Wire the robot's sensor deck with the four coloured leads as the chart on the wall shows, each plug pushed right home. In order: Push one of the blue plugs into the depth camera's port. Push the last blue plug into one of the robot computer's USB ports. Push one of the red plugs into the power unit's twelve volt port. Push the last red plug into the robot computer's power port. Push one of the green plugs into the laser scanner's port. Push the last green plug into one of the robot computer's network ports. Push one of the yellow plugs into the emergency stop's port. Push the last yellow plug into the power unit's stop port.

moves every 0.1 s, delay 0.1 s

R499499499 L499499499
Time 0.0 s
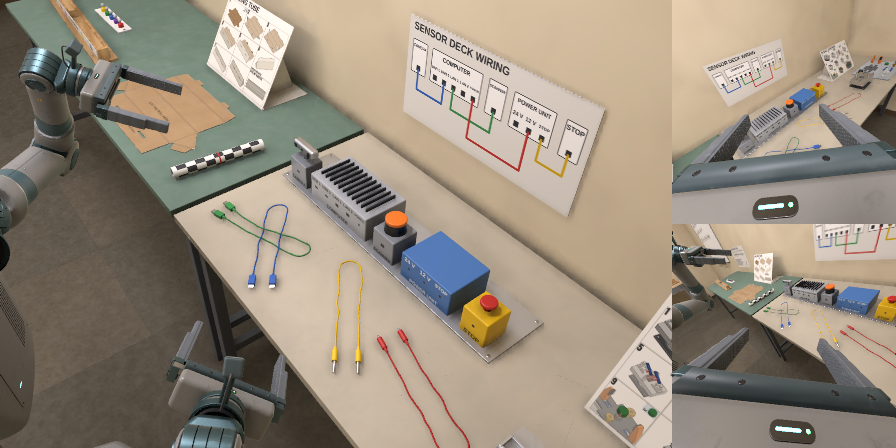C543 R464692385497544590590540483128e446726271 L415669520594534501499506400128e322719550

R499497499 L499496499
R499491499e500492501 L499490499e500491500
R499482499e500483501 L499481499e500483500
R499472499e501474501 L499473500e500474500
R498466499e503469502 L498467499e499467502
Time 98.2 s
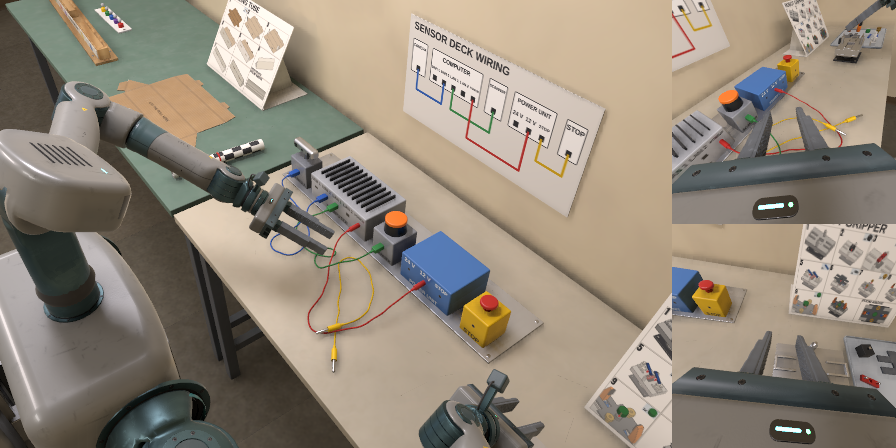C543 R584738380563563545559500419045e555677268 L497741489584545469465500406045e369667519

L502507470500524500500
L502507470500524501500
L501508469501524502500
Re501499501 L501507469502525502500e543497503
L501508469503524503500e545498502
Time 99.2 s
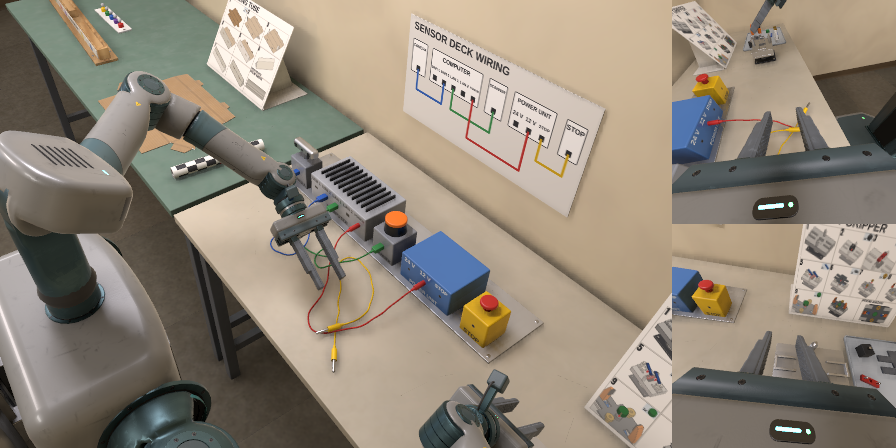C543 R584738380563563545559500419045e555677267 L499748465545551426415500448045e399665521

L501513468506523503500
Re500503501 L500515469507523502500e551503489
L500516470507523502500e549507487
Re501497502 L498519472508523501500e549507485
L498522475507521501500
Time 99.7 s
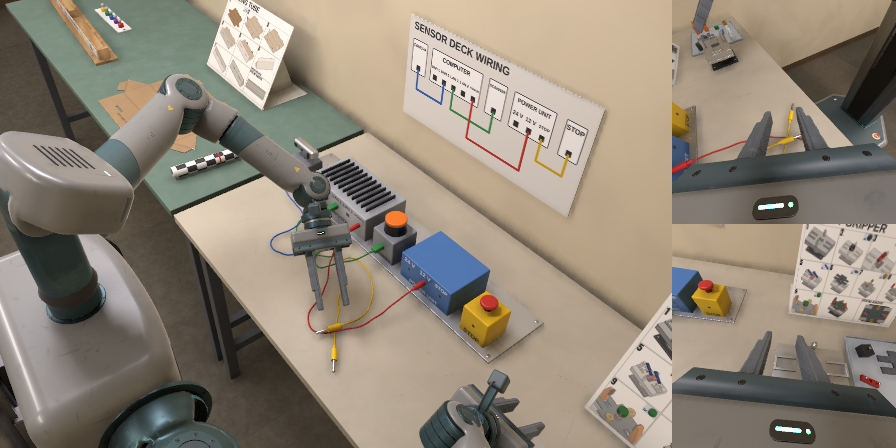C543 R584738380563563545558500419045e555677267 L500753452517559421402500480045e420665517

L498523479506516500500
L498522484504511500500
L497516489
hold
hold
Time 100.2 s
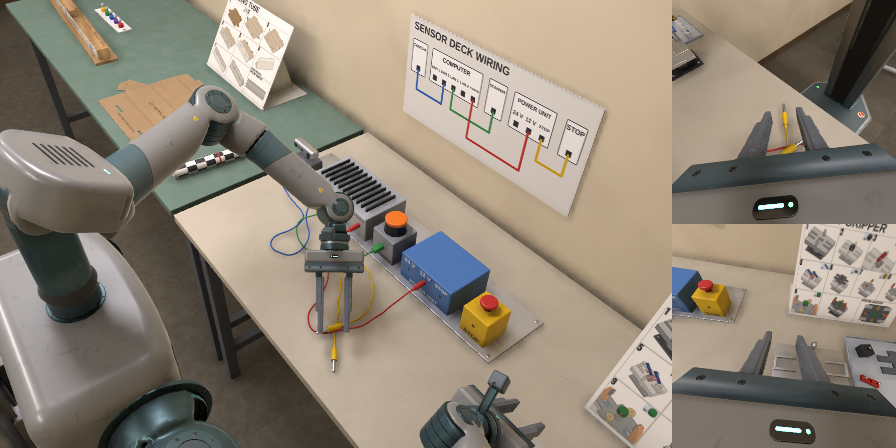C543 R584738380563563546559500419045e555677268 L499762444498564424400500502045e434668512

hold
hold
L500508496500500500490
L501517492500500500486
L501524489
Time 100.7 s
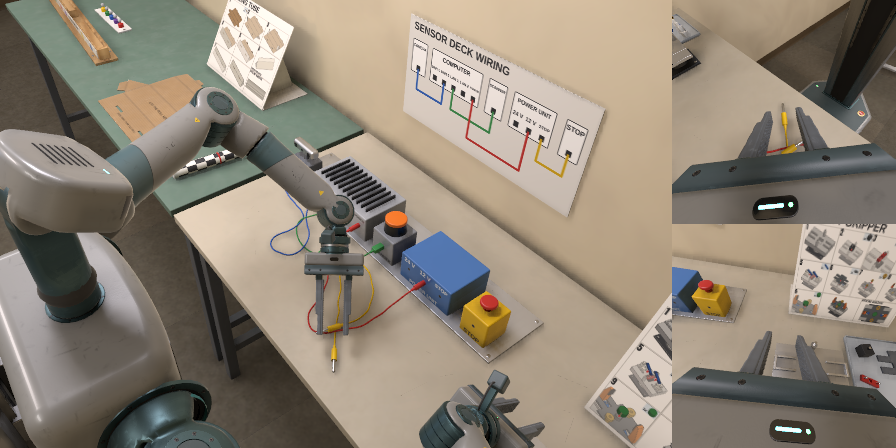C543 R584738380563563546559500419045e555677267 L499764443498565424400500502035e434669512

L501524489e511516493
L500520490
L499517492
L499510495
hold
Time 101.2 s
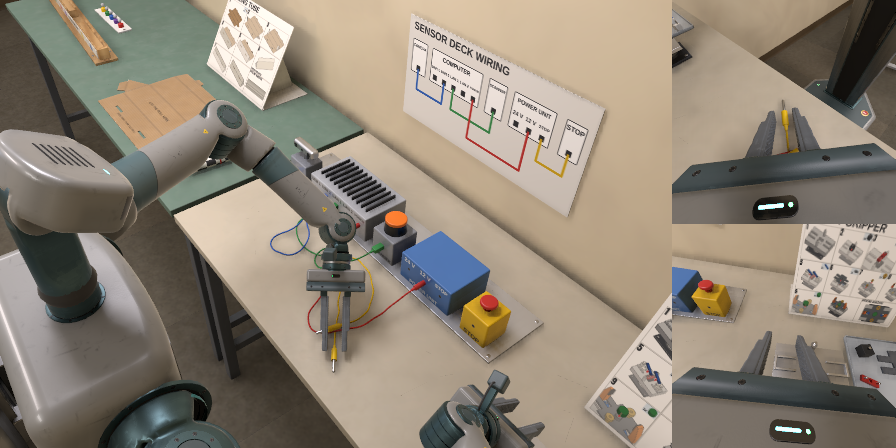C543 R584738380563563546559500419045e555677267 L500773439498565424400500502031e438675509

L499501499
L499500499501500500469
hold
hold
L499499500
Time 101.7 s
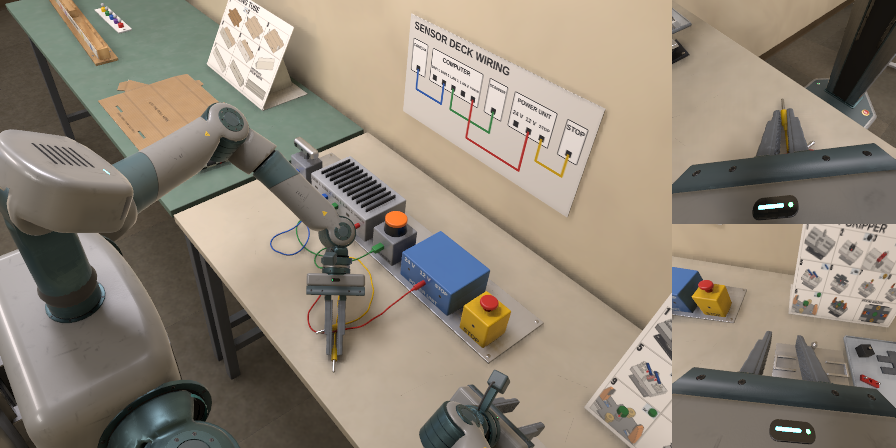C543 R584738380563563546559500419045e555677267 L500774438498565424400500502011e439676509

hold
hold
L499486500
L501472499499498499500
L510459497497492499500
L519455494495486500500e486482508
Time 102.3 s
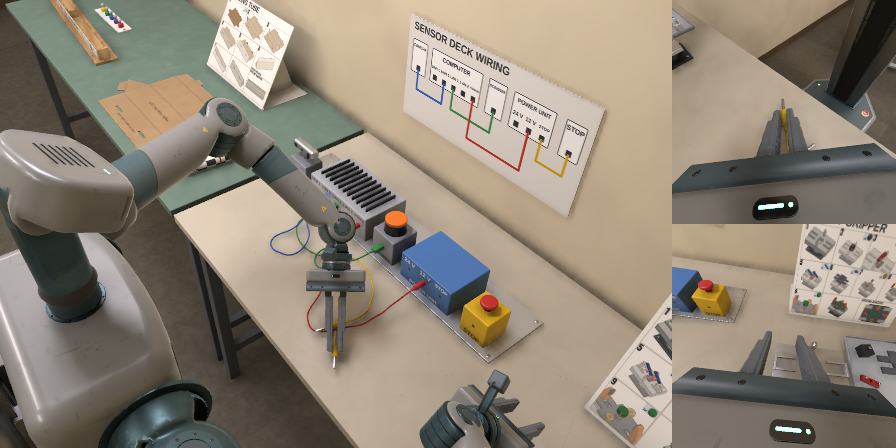C543 R584738380563563546559500419045e555677267 L500769438499565424400500501011e438674510

L527462492493481500500e486491507
L532472491492478499500e489498505
L534483491492477498500e489509504
L534488492492477498500e490514503
L532492493493476497500e489517503
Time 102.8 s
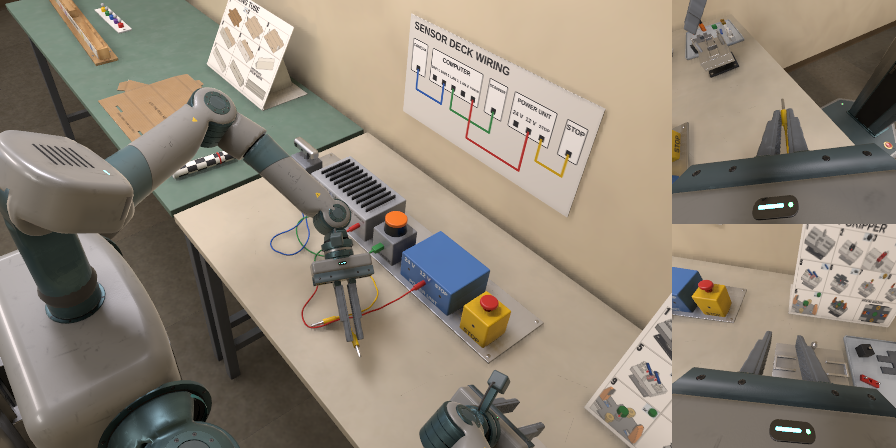C543 R584738380563563546559500419045e555677267 L514756434524557421404500470011e432671513

L530494494493476497500
L529495494494476497500
L528496495495476497500
L527496496496476497500
L526496496496476497500
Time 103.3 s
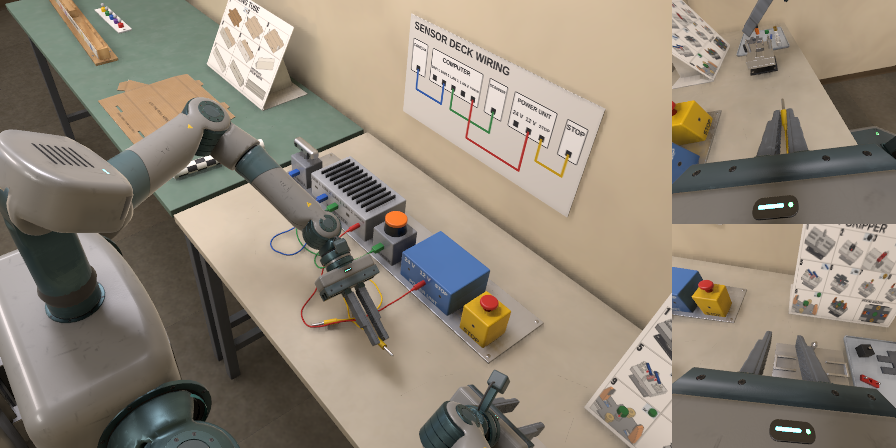C543 R584738380563563546559500419045e555677267 L526755432549550429418499443011e428676513

L525496497497475497500
L524497498497475497500
L522497499498475498500
L522497499499476498500
L521497499500476499500
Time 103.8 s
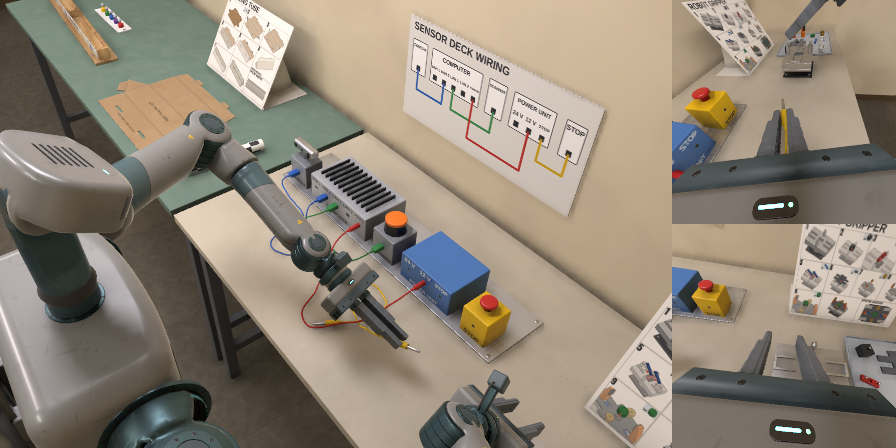C543 R584738380563563546559500419045e555677267 L537754431575545451446499416011e429684512

L520498500500476500500e518518488
L519498500500475501500e522519485
L518499501500475501500e526518483
L518499501501475502500e531516480
L517500502501476503500e534514477
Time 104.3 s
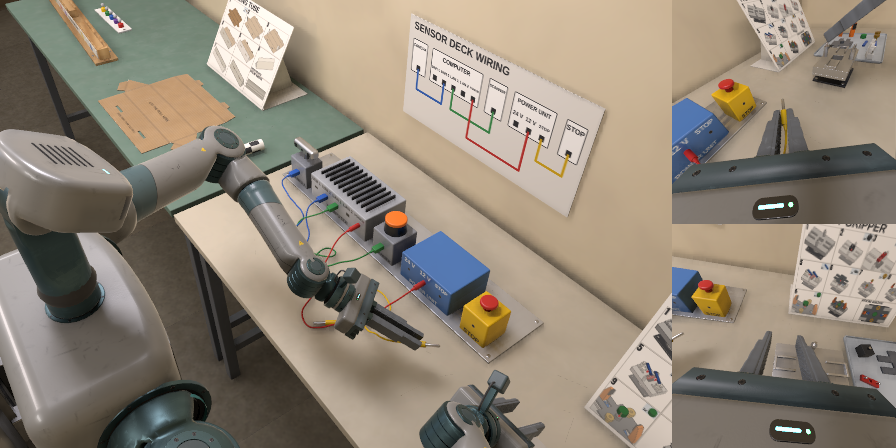C543 R584738380563563546559500419045e555677268 L545754431586546476474499403011e435690508

L516500503501476504500e536512475
L515501503500476505500
L514502503500476505500
L513502504500476506500
L512503504499476506500
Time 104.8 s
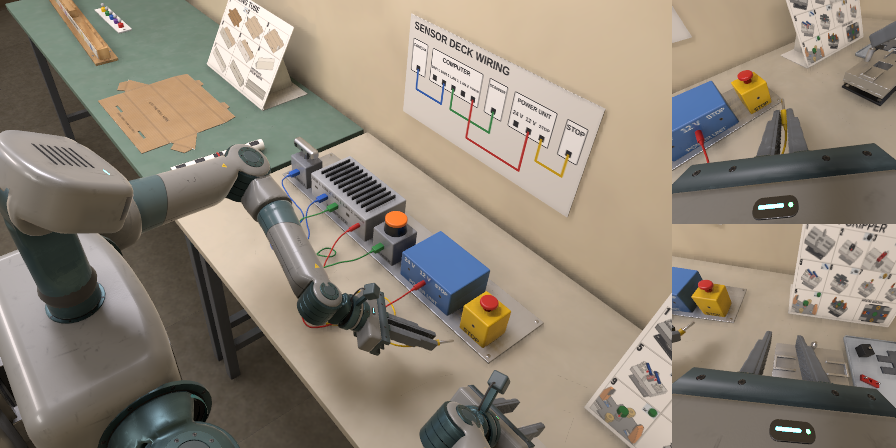C543 R584738380563563546559500419045e555677268 L552754433586551506508499400011e449695498

L512504505499476507500
L511505506498476507500
L510506507498476507500
L508507508497477507500
L507508509497478506500
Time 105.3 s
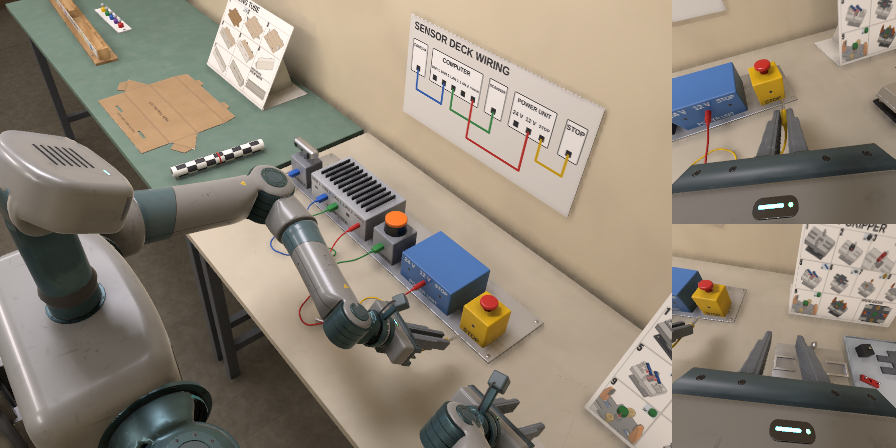C543 R584738380563563546559500419045e555677268 L558757435573560533541499409011e463699485

L508510511497483505500
L511512513498488504500
L513512513499493502500
L513510511
L509507508
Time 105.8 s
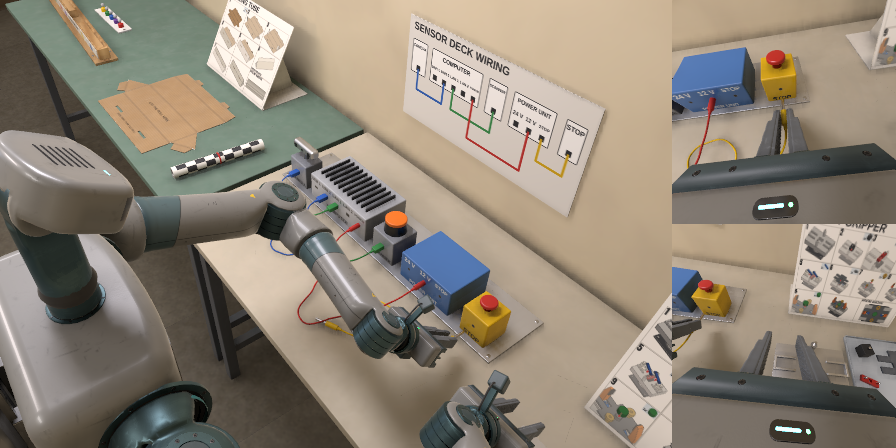C543 R584738380563563546559500419045e556677268 L562762440561565544559499419011e470702476

hold
hold
hold
hold
hold
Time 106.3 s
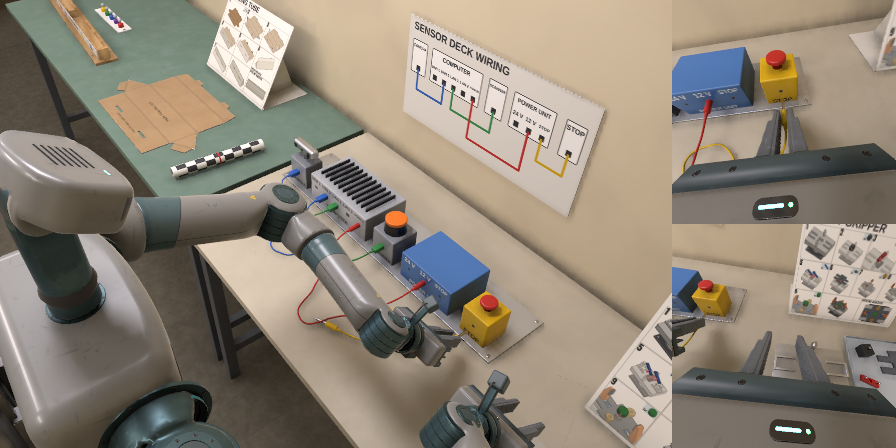C543 R584738380563563546559500419045e555677268 L564763441561565545559499420011e470702475

hold
L500499501
L501499503
L503499504
L503499505500501500500
L504499505
L504499505
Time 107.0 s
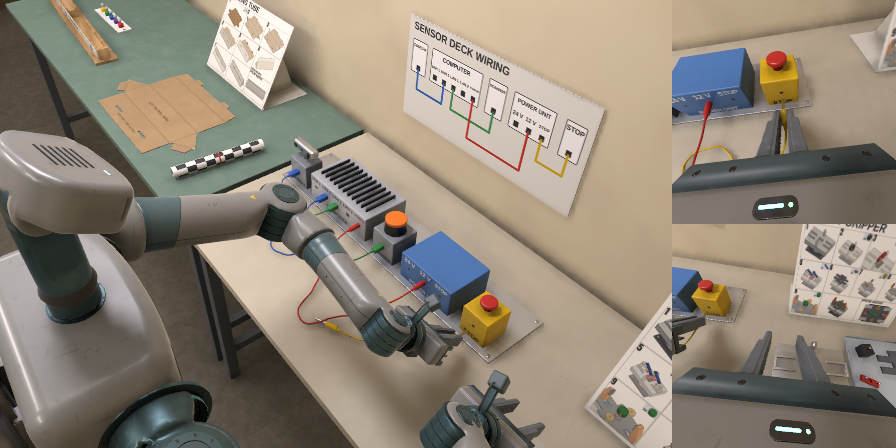C543 R584738380563563546559500419045e555677268 L565763442561565545559499420011e470702475

L505498505
L505498505
L505498505
L504499504
L504499504
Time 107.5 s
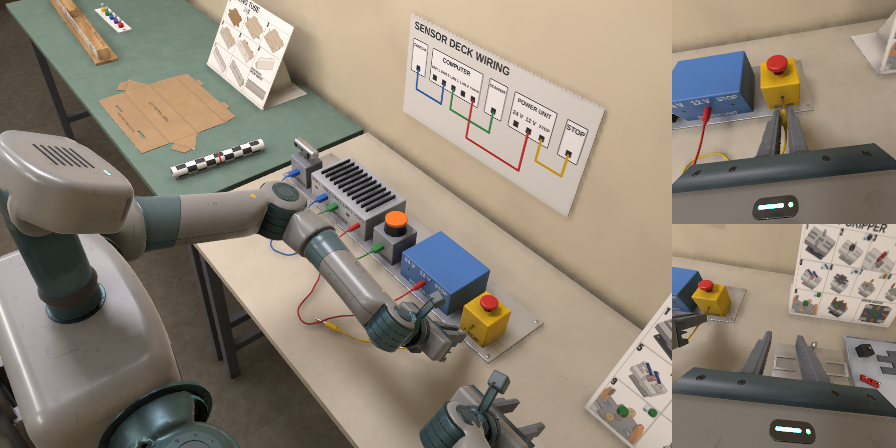C543 R584738380563563546559500419045e555677268 L568763444561565544559499419011e470701475

L504499504
L505498505
L506499506
L506499505
L505499504
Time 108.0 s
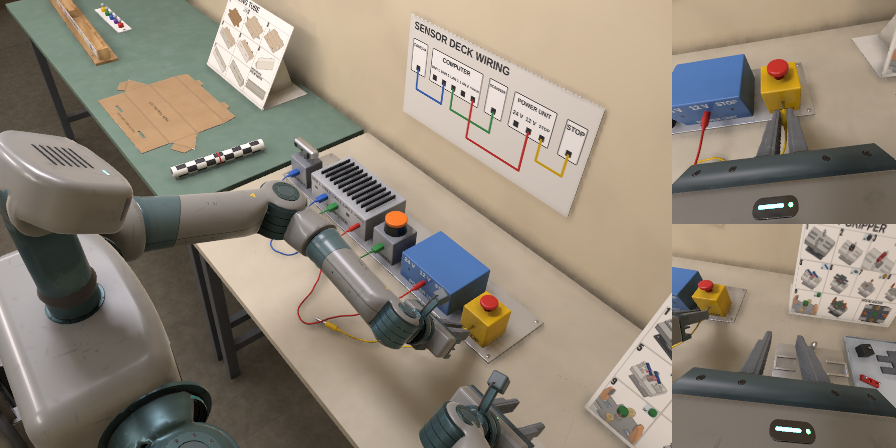C543 R584738380563563546559500419045e555677268 L570763446561565544559499419011e470701475

L505499505
L506499505
L506499505
L506499505
L507499506
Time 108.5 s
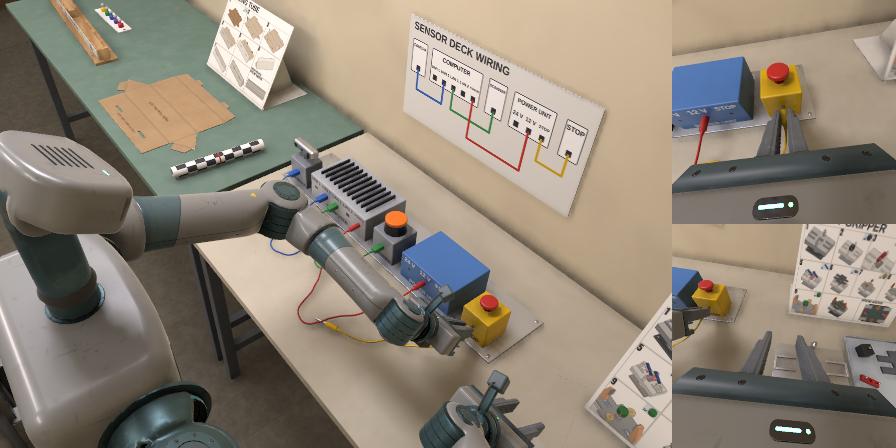C543 R584738380563563546559500419045e555677268 L572763447561566544559499419011e471700475

L508499507501500499500
L508499507
L508499507
L508499507
L508499507
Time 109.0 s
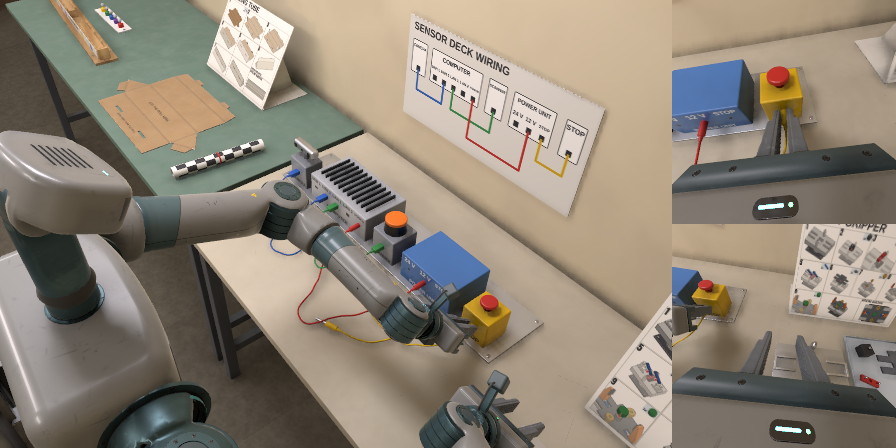C543 R584738380563563546559500419045e556677268 L574763449561566544559500419011e471700474

L509498508
L511498510
L500499501501500499500
L499499501501500498500
L498499500
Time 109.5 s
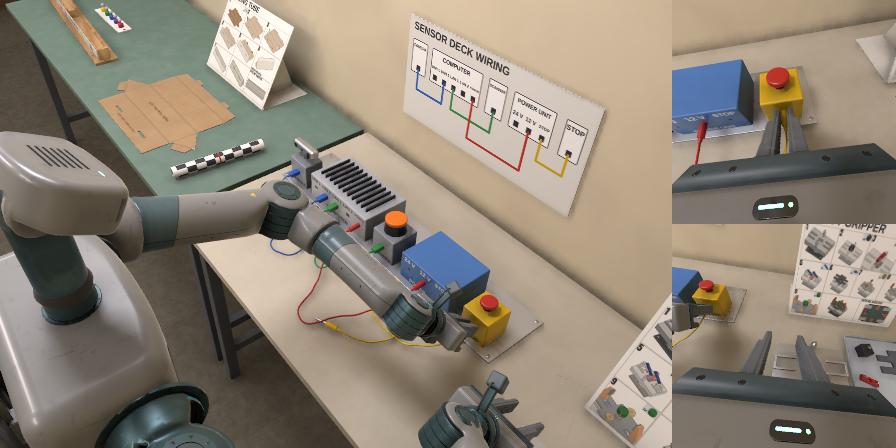C543 R584738380563563546559500419045e555677268 L575763449560567544559500419012e472700474

hold
hold
hold
L498498500501500498500
L497498499
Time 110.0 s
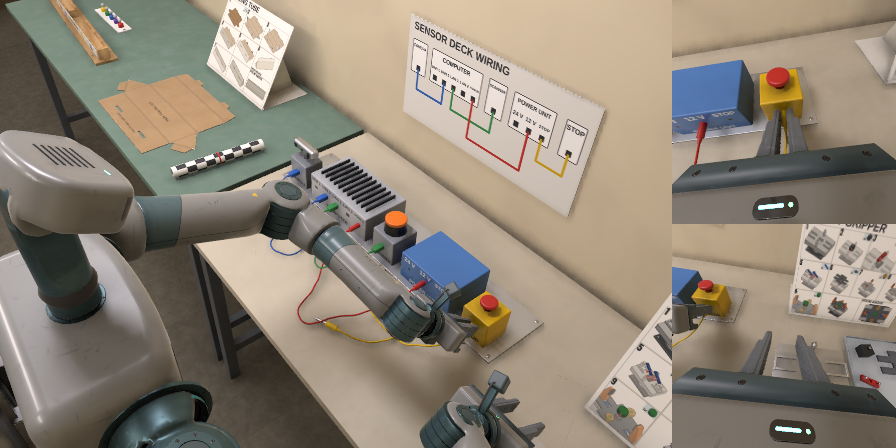C543 R584738380563563546559500419045e556677268 L575763449561566544559500419012e472700474

hold
hold
hold
R492499507501495499500 L497498499500500500524
R485501515501490498500 L496496498
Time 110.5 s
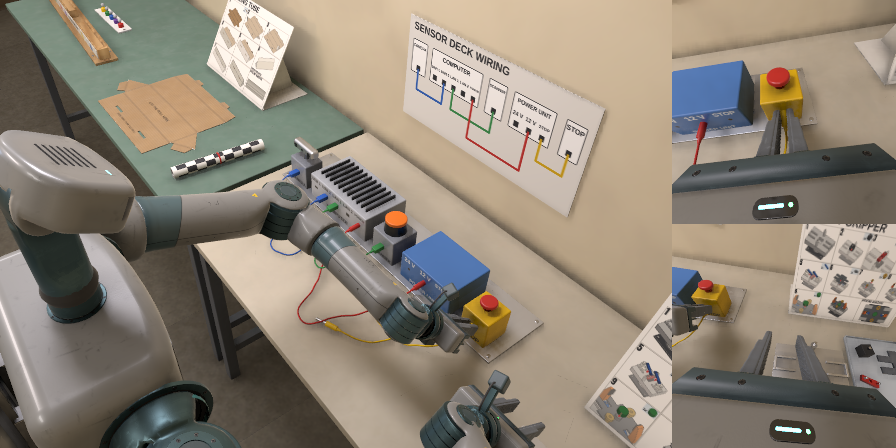C543 R584738380562563546559500420045e555677268 L575763449562565544559499419017e471700474

R476503525502484497500 L491488495
R470504532502480497500 L484478494
R467505536503478497500 L473468497
R465505537503477497500 L461464505500500500503
R464505537504476498500 L453467518
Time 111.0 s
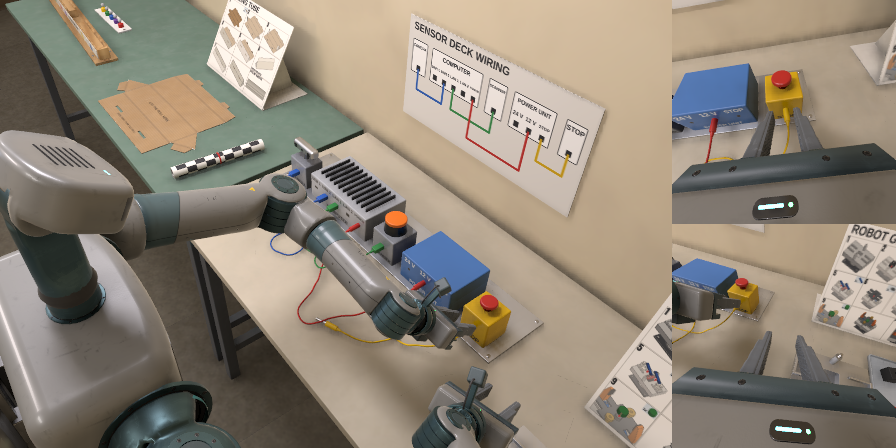C543 R574740391552559561577500436045e556679269 L569756447562565544559499419039e470698477

R463504538504475498500 L448475530
R462505537504475499500 L447483539
R462506537503475499500 L447487543500499501504
R462506536503476499500 L447489545
R462505536502475499500 L447490545
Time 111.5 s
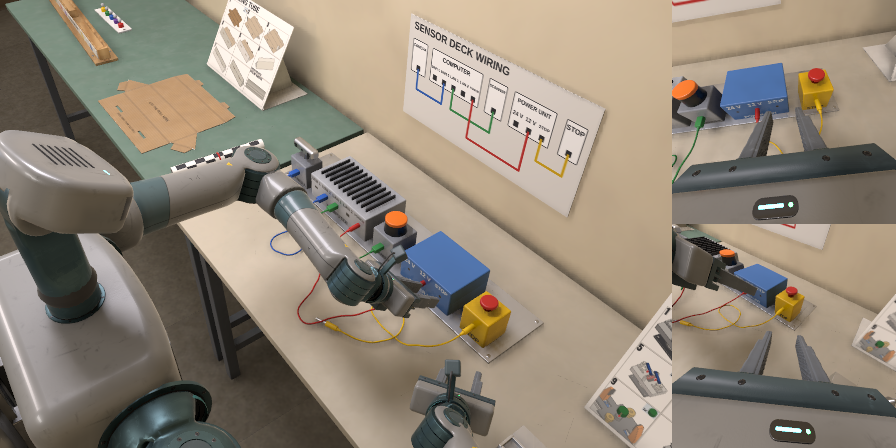C543 R559743407528555579594500466045e557681273 L548747460562565544559499419043e456693494

R462505534502475499500 L447491545500500500500
R462505535501475500500 L447491545
R462506534501476500500 L448491546
R462506534500476500500 L448490546500500500505e436484528
R462506533500476500500 L448490545e434481525
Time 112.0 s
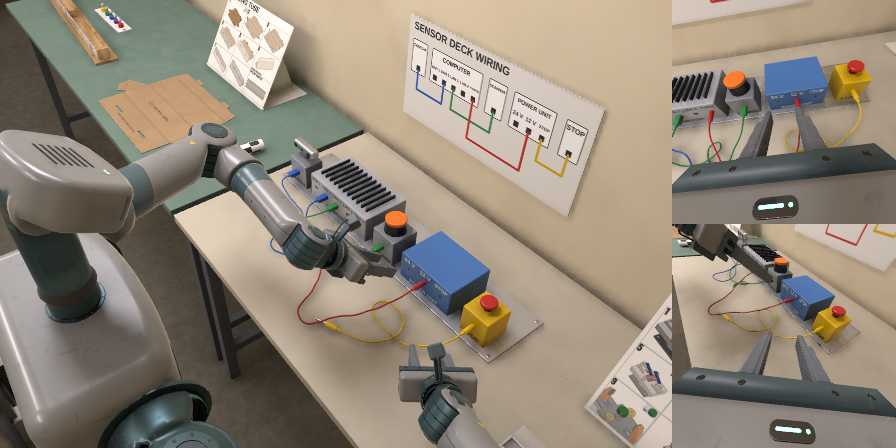C543 R542746423496553585600500504045e564678289 L524743481562565544559499419045e426687512

R462506533499475500500 L448490544
R462507532498475500500 L448490544500500500497
R463507531498475499500 L448490544
R463507530497476499500 L449490543
R464507529497476498500 L452491541
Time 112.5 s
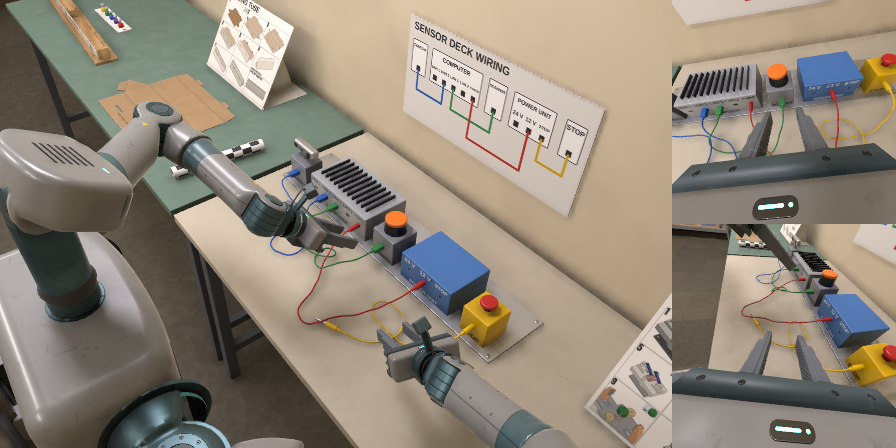C543 R527749437467554577592500539045e568665316 L503740499562565544559499419045e395679520

R464507528497476498500 L460492534
R465508528497476497500 L469494526
R465510527496476497500 L481495515
R466513526496476497500
R468518523496476497500 L497498501
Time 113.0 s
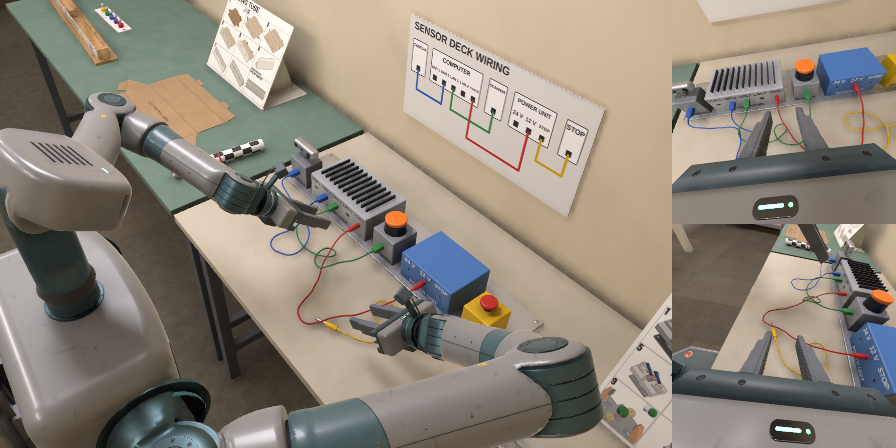C543 R514752448447559561576500566045e565655342 L491738510562565544559499419045e377675519

R471521520497478497500e477510559
R476523514498483497500e483520541
R482523509499489498500e490527524
R489517504e494521514
R494508501500498499500e497512507
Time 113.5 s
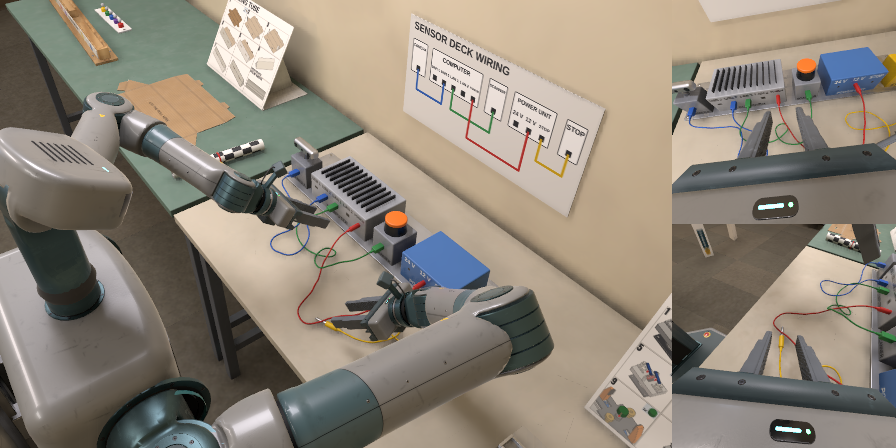C543 R503762455435563543556500583045e556658365 L491737510562565544559499419045e376675519

hold
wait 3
R500499499
hold
L501499498
L501499497
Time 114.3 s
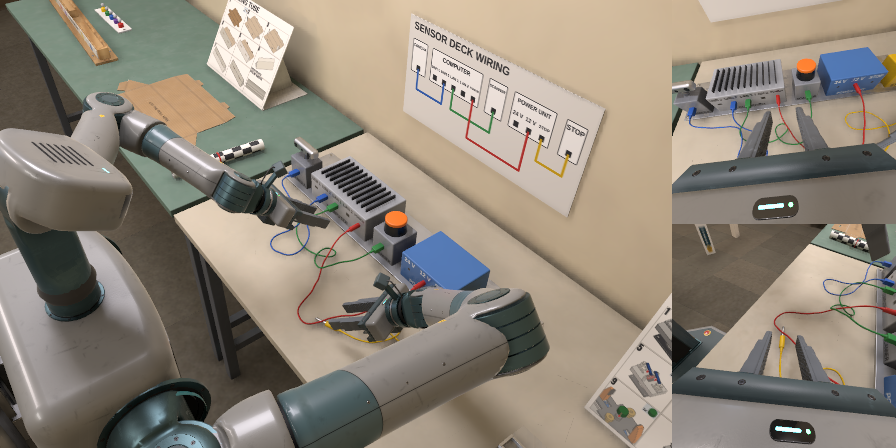C543 R502763455435563543555500583045e556660366 L491737510562565544559499419045e376675519

hold
hold
hold
hold
R495508501500499500480e499514503 Le502500500
R491517504500498501472e497526505
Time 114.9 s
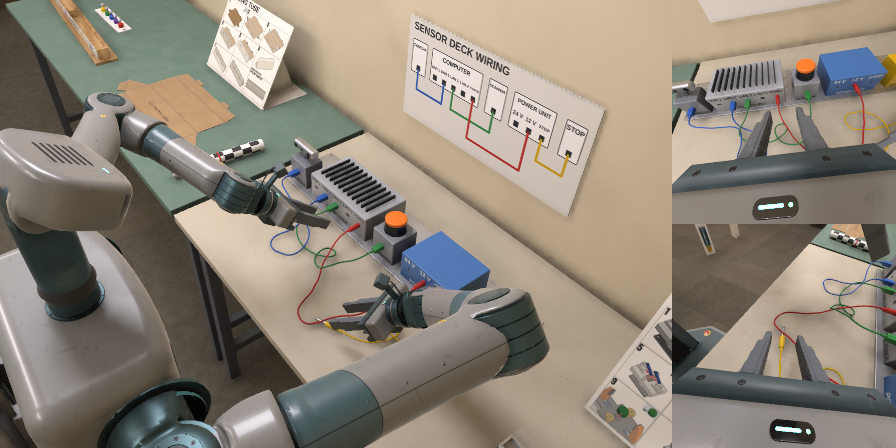C543 R502763455435563543555500583045e556660366 L491738510562565544559499419045e377675519

R489523506
R489523506
R491520505501499500500
R492517503
hold
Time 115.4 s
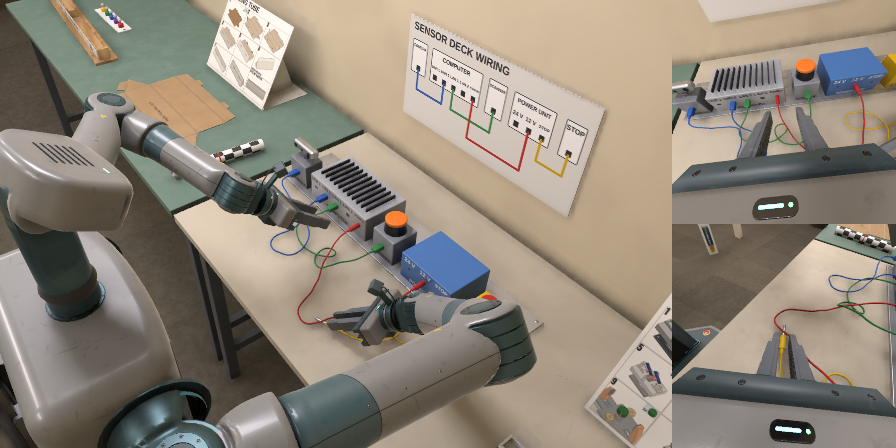C543 R499771458434563541553501585017e554670369 L491738510562565544559499419045e377675519

R497505500
hold
R500500499500500500483
R500499499
hold
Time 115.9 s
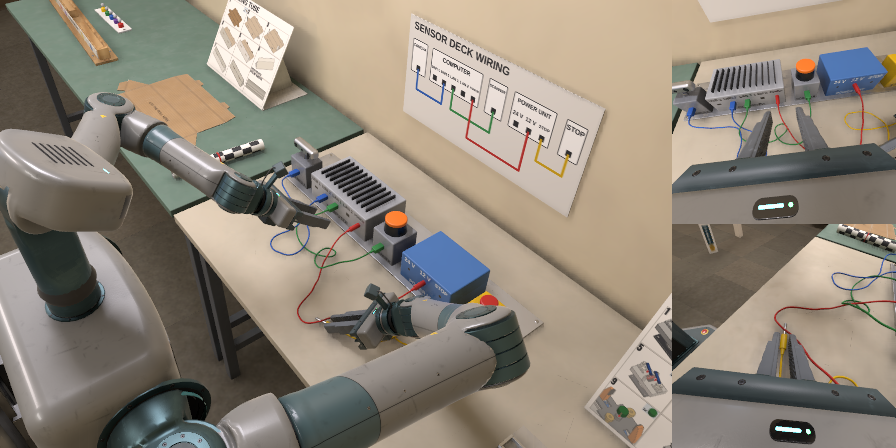C543 R497774459434562541553500585012e553673370 L491737510562565544559499419045e377675519

hold
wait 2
R509491493
R518482487
R525466483500501500500
R525454483500502501500
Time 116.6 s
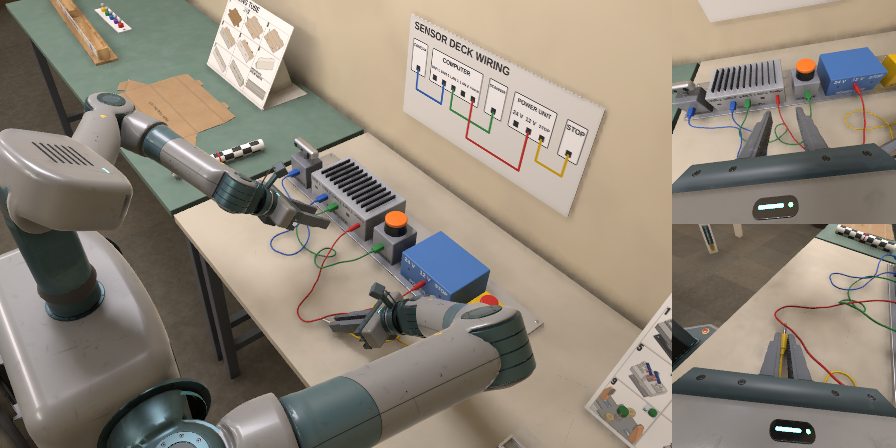C543 R501771457434562542553500585012e555671368 L491738510562565544559499419045e377675519

R523453491502508503500
R521461499504514505500
R520474504505520506500
R521483506506522506500
R521490506506523506500
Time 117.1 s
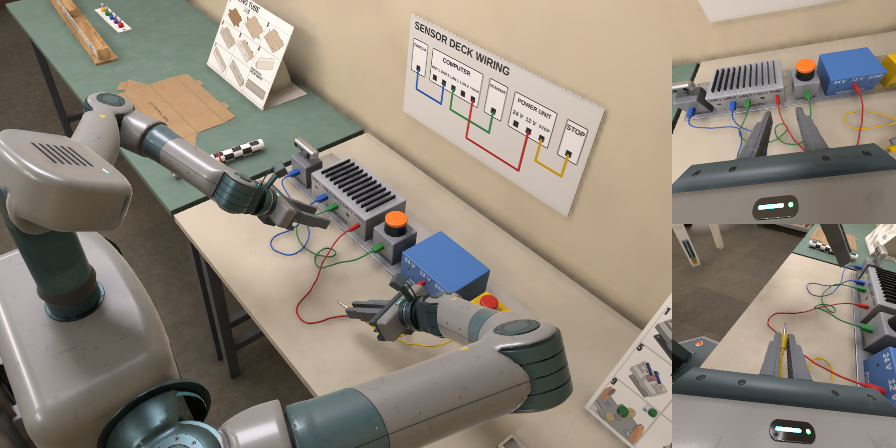C543 R510756455439558554567500575012e561662354 L491738510562565544559499419045e377675519

R521493506507523506500
R520495506507523505500
R520495505507524504500
R520496504506524503500
R519497504505524502500
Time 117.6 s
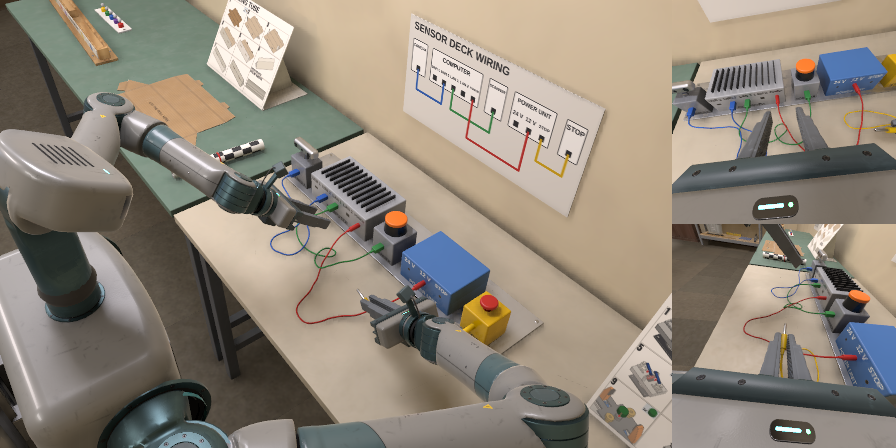C543 R519753458457548577587500549012e565674338 L491738510562565544559499419045e377675519

R519498504505524502500
R519499504505524501500
R519500503504525501500
R519500502503525500500e486550483
R519500501501525500500e485545490
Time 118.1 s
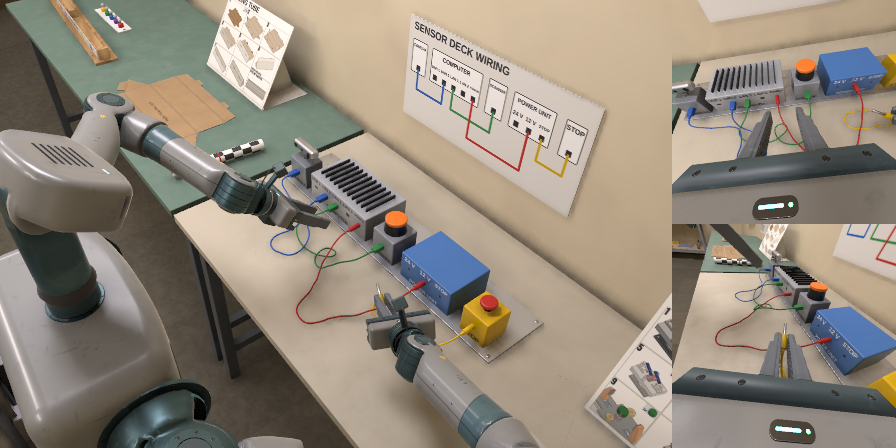C543 R527753460485543589599500516012e564692325 L491737510562565544559499419045e377675519

R518500501500525500500e484541498
R517501501499525500500e485534506
R516501501499525500500
R516502500498525500500
R515502500497524500500
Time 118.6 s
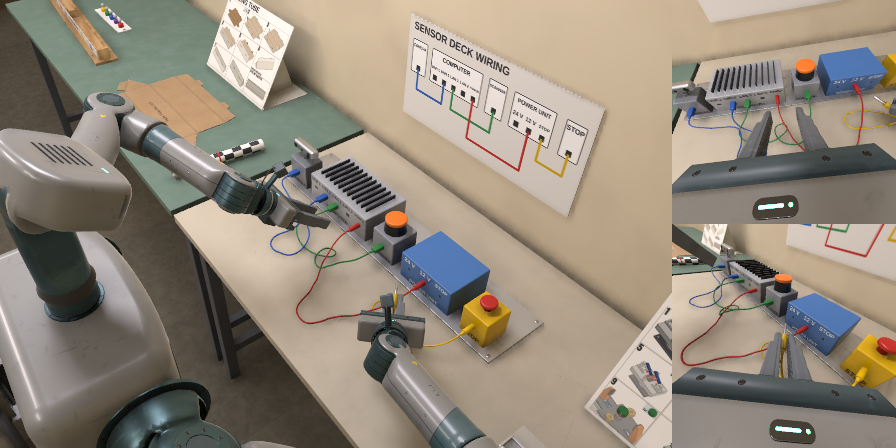C543 R534754461517543588598500481012e558708324 L491738510562565544559499419045e377675519

R514503499495524501500
R513503499494524502500
R512504499494524503500
R512505499494524503500
R511506498494524504500
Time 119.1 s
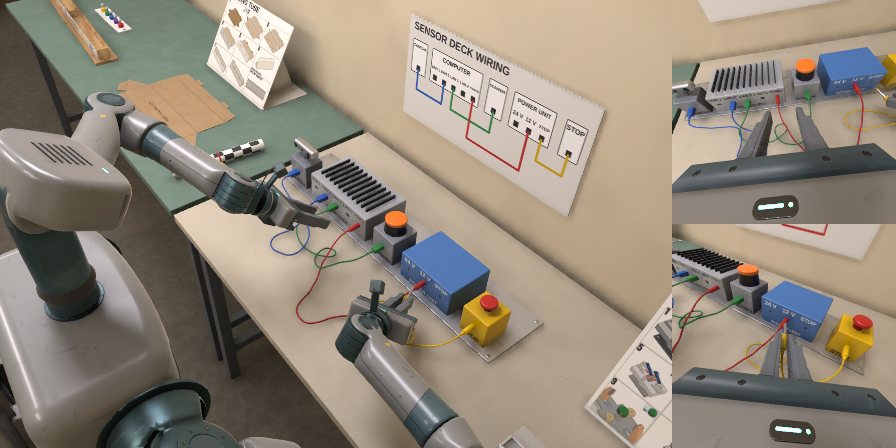C543 R540756461544550574586500449012e552716335 L491738510562565544559499419045e377675519

R510505498494523505500
R509505498494523505500
R509506498494522505500
R511509501495518504500
R514511505497512503500
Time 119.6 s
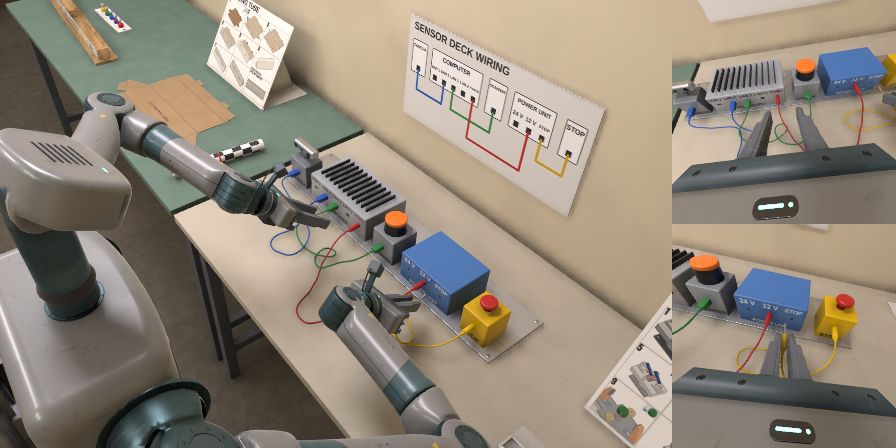C543 R545759461561560552565500424012e545720350 L491738510562565544559499419045e377675519

R515511508498507502500
R515510508
R510506506
hold
hold
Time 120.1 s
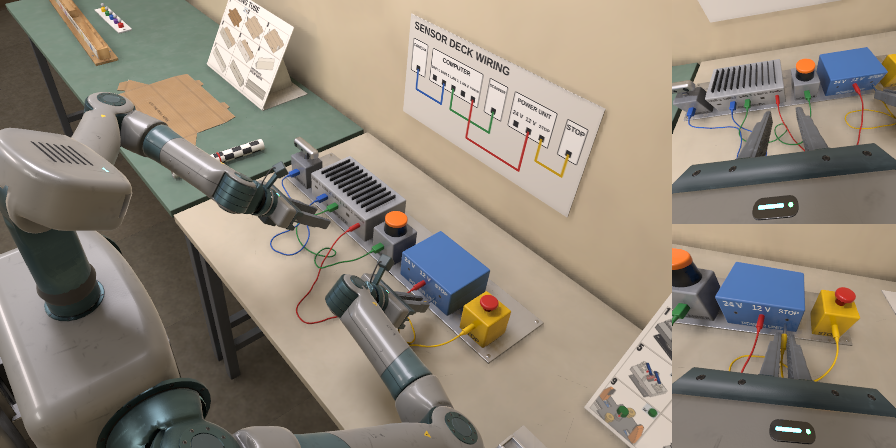C543 R550763464564562545558499419012e542720356 L491738510562565544559499419045e377675519

hold
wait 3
R502499498
R504499498501499500500
R506499498
R506499500
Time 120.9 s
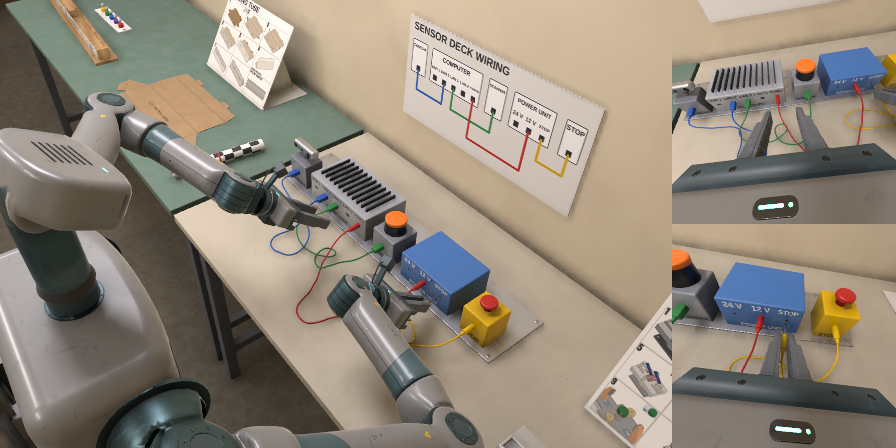C543 R551763464563562546559500419012e543720355 L491738510562565544559499419045e377675519

R506499501
R506499502
R506499503
R506499503
R506499503
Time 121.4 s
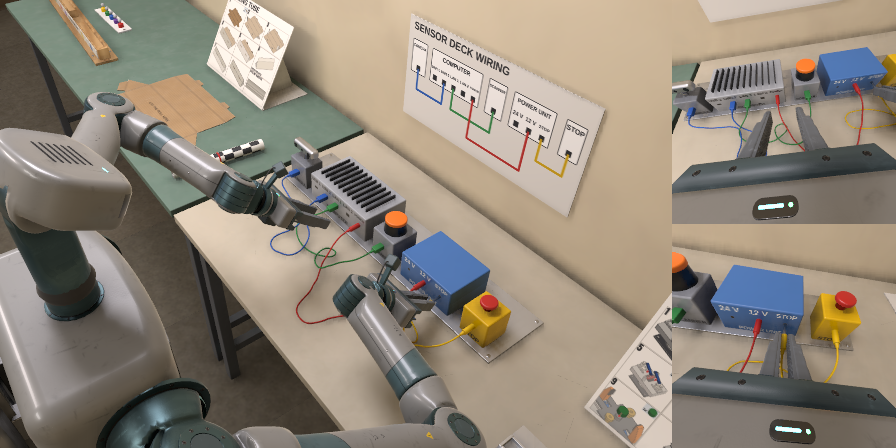C543 R553763465563562546559500419012e543720355 L491738510562565544559499419045e377675519

R506499503
R506499503
R506499503
R507499503
R507499503 L500499499
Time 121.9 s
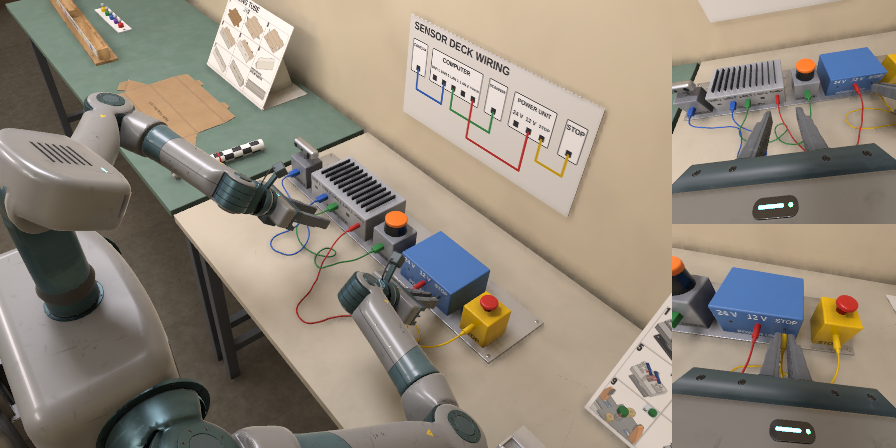C543 R556763467563562546559500419012e543719356 L491737510562565544559499419045e377675519

R507499503
R507499504
R509499505
R510499505
R509499505
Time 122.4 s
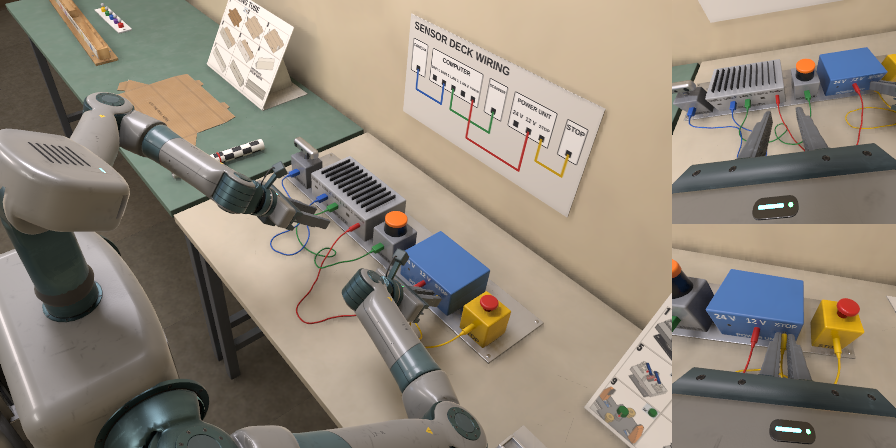C543 R558763468563563546559500419012e543718357 L491737510562565544559499419045e377675519

R509499505
R509499505
R510499505
R512499507
R514499508
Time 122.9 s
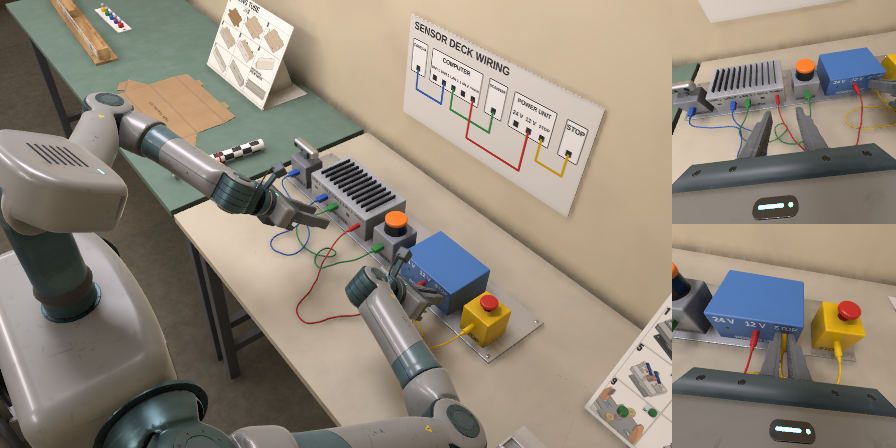C543 R559763469562564546559500419012e543717358 L491737509562565544559499419045e377675519

R501499499501500499500
R499499498
hold
hold
hold
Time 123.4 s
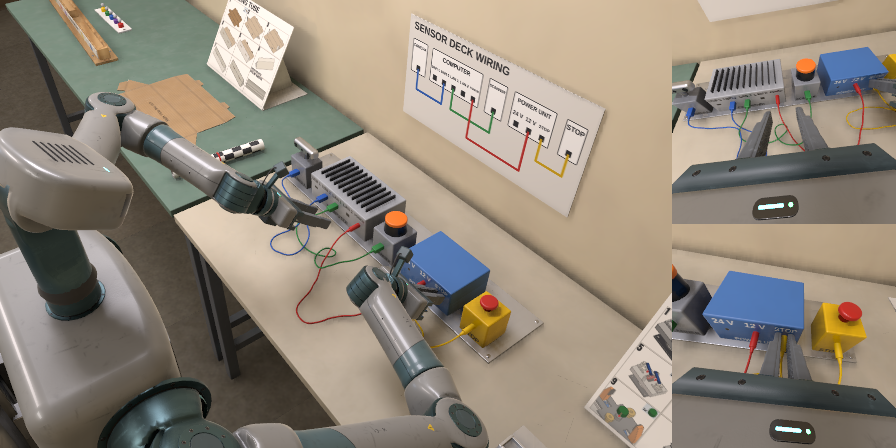C543 R559763470563563546559500419012e544717358 L492738510562565544559499419045e377675519

hold
R498498497501500499500
R497498496
hold
hold
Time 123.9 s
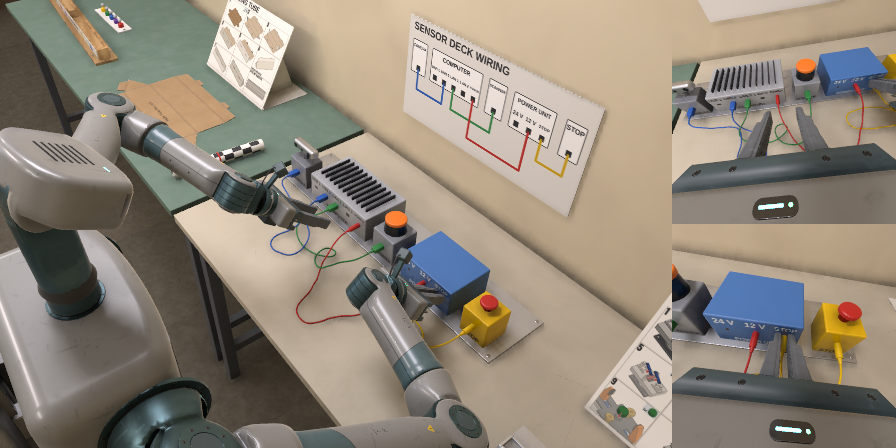C543 R559763470563562547559500420012e544718357 L491738510562565544559499419045e377675519

hold
R499498498500500500500
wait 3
R500499499
hold
hold
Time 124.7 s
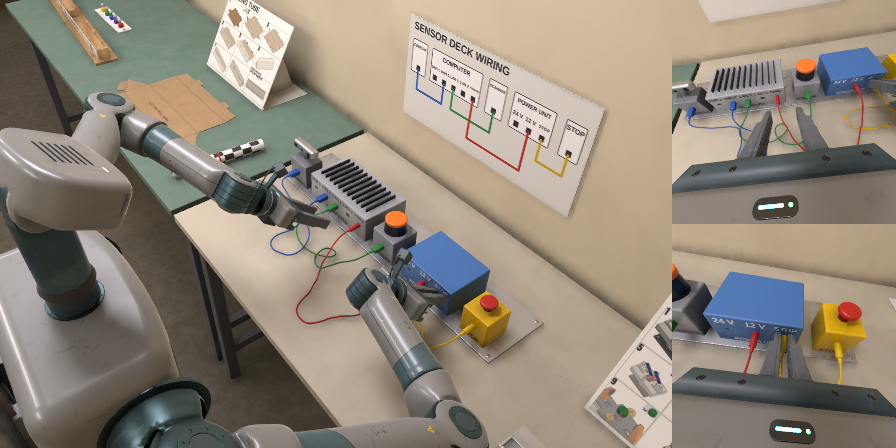C543 R559763470563562547560500420012e544718357 L491738510562565544559499419045e377675519

hold
R500499498500500500524
hold
hold
hold
